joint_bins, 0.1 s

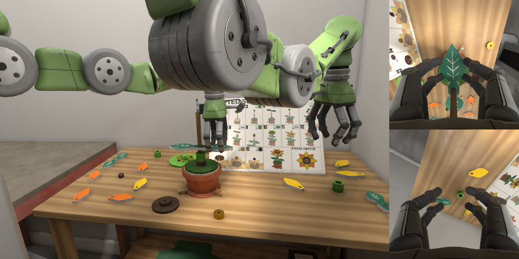R joints 23 11 51 48 124 142 60, 539 -395 196, 0 0 -100, 76 65 0, 45, tips 18 -31 147, 18 30 147, -18 30 147, -18 -30 146. L joints -33 12 59 26 42 -121 81, 514 -81 157, -1 0 -100, -99 -12 1, 38, tips 19 24 147, 18 -30 146, -18 -28 146, -18 24 146. Torso joints 743. Base. Camera -149 -307 402, 88 40 -26, 39 -92 -7

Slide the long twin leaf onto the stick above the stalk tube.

128 128 128 128 128 128 128 91 128 128 128 128 128 128 128 128 128 128 128 128 128 129 125 128 127 131 127 47 128 128 128 128 128 128 128 128 128 128 128 128 128 128 128 128
